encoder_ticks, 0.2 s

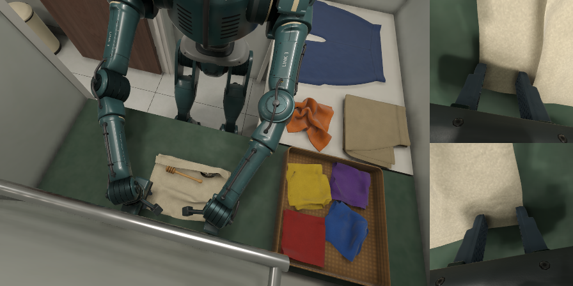R joints 65 6 -60 38 54 -84 -56, 613 -130 794, 2 0 -100, 99 -13 2, 37. L joints 78 2 -107 27 99 -71 -72, 623 118 794, 2 0 -100, -99 13 -2, 38. Torso joints 388. Base. Camera 638 89 1530, -36 -2 -93, -17 99 5
2784,2122,1364,2478,2658,1092,1408,37,2936,2070,834,2352,3180,1242,1223,38,388,0,0,2048

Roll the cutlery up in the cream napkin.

2784,2130,1360,2497,2662,1086,1418,37,2948,2077,824,2370,3190,1240,1232,38,381,0,0,2048
